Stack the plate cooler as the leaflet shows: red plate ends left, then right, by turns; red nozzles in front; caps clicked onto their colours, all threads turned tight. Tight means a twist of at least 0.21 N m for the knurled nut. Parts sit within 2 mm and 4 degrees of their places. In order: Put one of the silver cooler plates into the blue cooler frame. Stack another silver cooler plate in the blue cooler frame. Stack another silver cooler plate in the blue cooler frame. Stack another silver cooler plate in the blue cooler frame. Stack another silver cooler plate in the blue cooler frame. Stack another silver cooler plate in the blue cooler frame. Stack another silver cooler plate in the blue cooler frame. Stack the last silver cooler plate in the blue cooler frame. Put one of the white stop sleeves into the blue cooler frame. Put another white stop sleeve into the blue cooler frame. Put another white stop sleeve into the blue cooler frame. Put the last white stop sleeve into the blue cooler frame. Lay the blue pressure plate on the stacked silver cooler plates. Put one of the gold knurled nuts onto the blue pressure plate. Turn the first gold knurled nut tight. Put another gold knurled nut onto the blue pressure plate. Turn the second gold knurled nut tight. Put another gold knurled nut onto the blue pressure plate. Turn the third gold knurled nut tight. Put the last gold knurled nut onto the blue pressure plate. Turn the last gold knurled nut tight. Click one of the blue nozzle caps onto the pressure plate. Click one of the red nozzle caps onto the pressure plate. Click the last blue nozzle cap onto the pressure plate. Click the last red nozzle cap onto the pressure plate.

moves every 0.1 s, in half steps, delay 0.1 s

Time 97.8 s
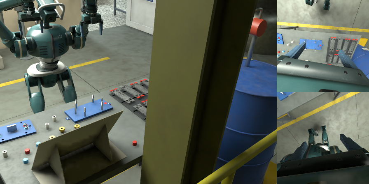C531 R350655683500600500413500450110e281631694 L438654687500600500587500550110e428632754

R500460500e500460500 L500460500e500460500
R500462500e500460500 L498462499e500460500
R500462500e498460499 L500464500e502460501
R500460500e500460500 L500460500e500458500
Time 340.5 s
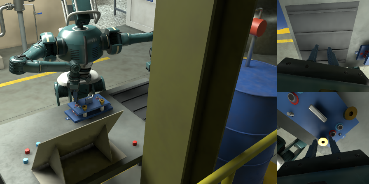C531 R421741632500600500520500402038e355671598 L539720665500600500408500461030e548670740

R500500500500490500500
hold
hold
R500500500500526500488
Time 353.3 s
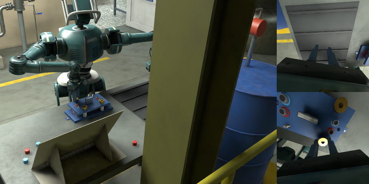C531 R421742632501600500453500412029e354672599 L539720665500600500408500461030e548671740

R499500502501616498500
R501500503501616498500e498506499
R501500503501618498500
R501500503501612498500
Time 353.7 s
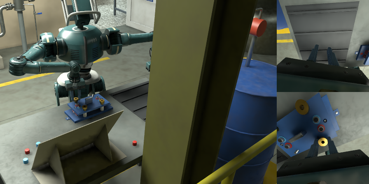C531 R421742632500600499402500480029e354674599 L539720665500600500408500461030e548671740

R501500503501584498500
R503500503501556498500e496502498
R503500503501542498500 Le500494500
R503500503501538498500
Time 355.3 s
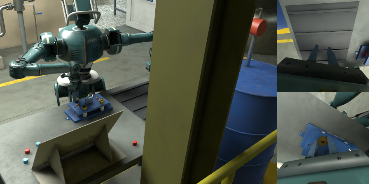C531 R421742632500600500528500596029e354678599 L539720665500600500408500461030e548670740

R499500502501572498500e497500501
R499500502501600498500
R501500503501612498500
R501500503501610498500
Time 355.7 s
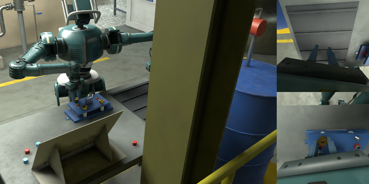C531 R421742632500600500578500563029e353679599 L539720665500600500408500461030e548670740

R500500500500466500500
hold
hold
hold
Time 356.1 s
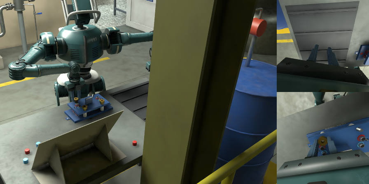C531 R421742632501600500575500566029e353680599 L539720665500600500408500461030e548670740

hold
R500500500500508500490
R500500500500518500500e504492500
R500500500500530500500
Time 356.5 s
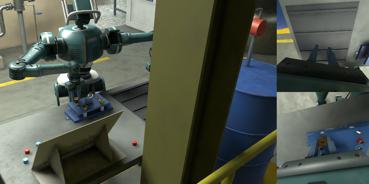C531 R421742632500600500579500562029e353679599 L539720665500600500408500461030e548670740

R500500500500538500500
R502500501500542500500
R502500501500542500500
R502500501500532500500
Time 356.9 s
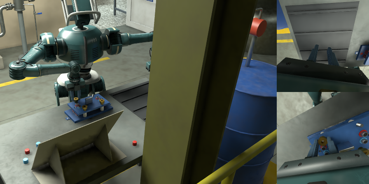C531 R421742632500600500591500541029e353679599 L539719665500600500408500461030e548670740

R502500501500520500500
R502500501500512500500
hold
hold
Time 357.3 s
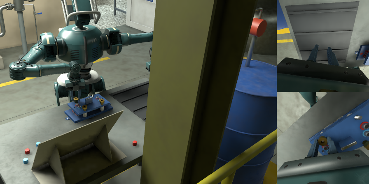C531 R421742632500600500596500529029e354680599 L539720665500600500408500461030e548670740

R502500501500500500511 L509504489500498500526
R502498501 L518510473500496500500
R500484500 L534522452500492500500
R498468499 L548530430500490500500
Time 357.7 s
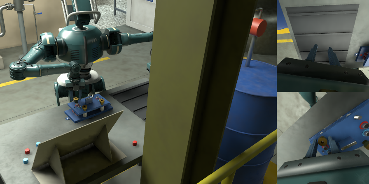C531 R421741632500600500596500529040e354679599 L543722659500600500409500458049e549668734

R492452494 L563536412500486500500
R483444484 L573540399498484499500e500476391
R462456466 L575542393499484497500
R444470449 L573540394499484497500
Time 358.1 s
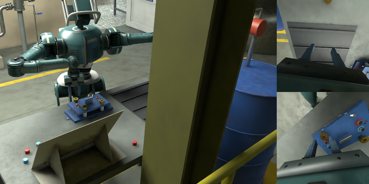C531 R417730628500600500596500529040e347674600 L558731638499600501414500448056e549663712

R430478436 L567538403499486497500
R424480429502500501500 L559534415499488497500
R418478427 L551530428498490499500
R413476420 L544526439498490499500
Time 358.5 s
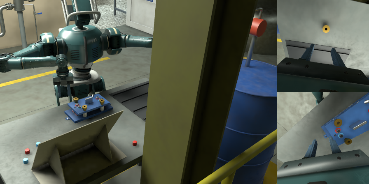C531 R403726615500600500596500529040e325674611 L570738621499600501419500441056e543670687

R416478424 L530524456
R431482437 L514522478499498497500
R455488458 L508516492
R477492479
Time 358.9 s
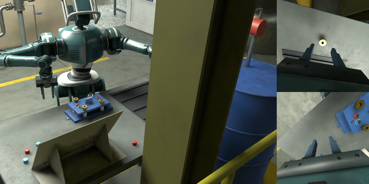C531 R387721600500600501596500529040e313674620 L575743614500600501422500438056e537676677

R491496490 L503504499
hold
hold
hold
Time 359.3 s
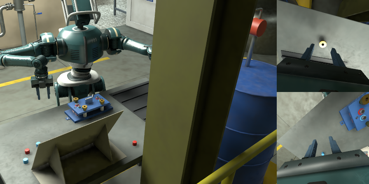C531 R385721598500600500596500529040e313674621 L575744613500600500421500438056e537676677

hold
hold
L497506501500498500488
L497514501
L497526503
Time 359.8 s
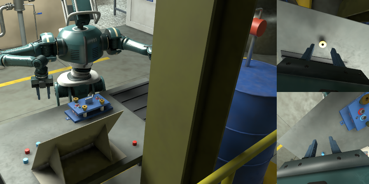C531 R385721598500600500596500529040e313674621 L575745614500600500422500437044e537677677

L497532503498500499500
L498532504
L499528502
L498528499
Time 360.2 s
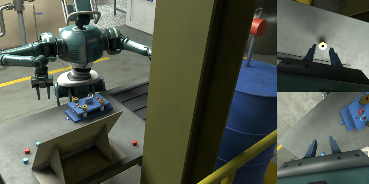C531 R385721598500600500596500529040e313674621 L574752614500600500422500437044e538679678

L498528499
L500520500
L500512500
hold
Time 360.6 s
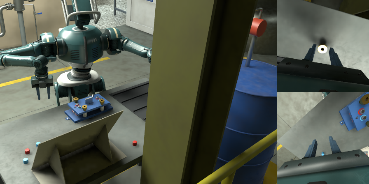C531 R385721598500600500596500529040e313674621 L574756614500600500422500437044e537682677

hold
hold
L500500500500500500480
hold
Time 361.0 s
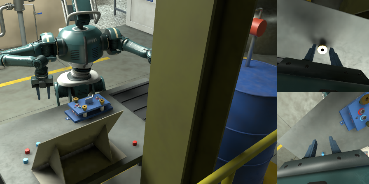C531 R385721598500600500596500529040e313674621 L574756614500600500422500437038e537682677

hold
hold
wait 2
L500492500
L500476500
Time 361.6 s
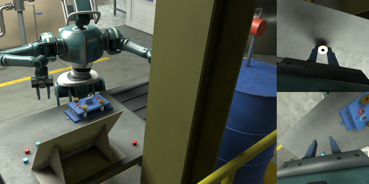C531 R385721598500600500596500529040e313674621 L574756614500600500422500437029e537682677

L497456501
L490438502
L473440508
L445456515e524446545
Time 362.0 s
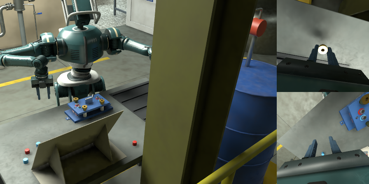C531 R385721598500600500596500529040e313674621 L571745615501600499422500437029e540674682

L415474524
L392482531
L378484534501500503500
L372484533
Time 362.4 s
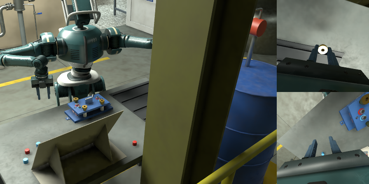C531 R385721598500600500596500529040e313674621 L549740621501600499422500437029e545665694

L369484534
L367484533
L369484534e493474497
L367484533
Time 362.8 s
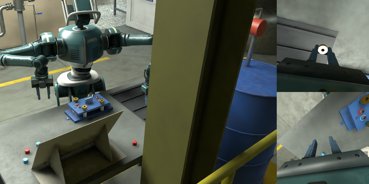C531 R385721598500600500596500529040e313674621 L521736629500600499422500437029e545659697

L367482535
L367482535
L367484533
L367484533e459468440
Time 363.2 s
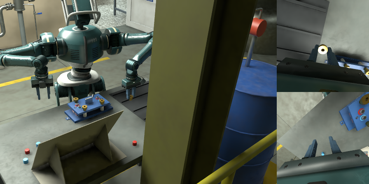C531 R385721598500600500596500529040e313674621 L492733637500600500422500437029e541654689

Re497494503 L368482532
L367482533
L367484533
L374484532
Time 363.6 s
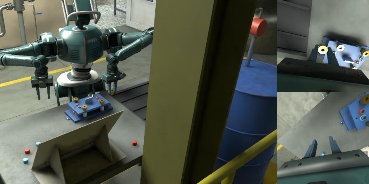C531 R385721598500600500596500529040e313673621 L467729644500600500422500437029e527647674

L389488528
L412494522
L443502514
L472512505
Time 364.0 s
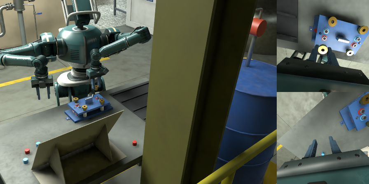C531 R385721598500600500596500529040e313673621 L445728650500600500422500437029e513644663

L489516500
L497512501
L500506500
L500502500
